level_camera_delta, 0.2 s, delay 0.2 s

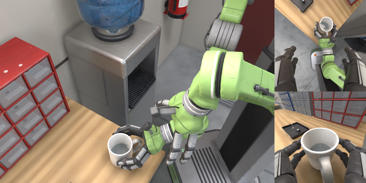R -50 691 353, -92 37 -16, -18 0 98, 85, tips 18 -51 146, 18 50 146, -18 52 147, -18 -50 146. L 89 508 311, -22 96 15, -15 -19 97, 126, tips 18 74 147, 18 -74 147, -18 -74 147, -18 74 147. Camera 1546, 1 75 66, 100 -1 0

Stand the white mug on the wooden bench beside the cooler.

R525497504500500500518t500491500i500509500m500507500r500491500 L500500500500500500500
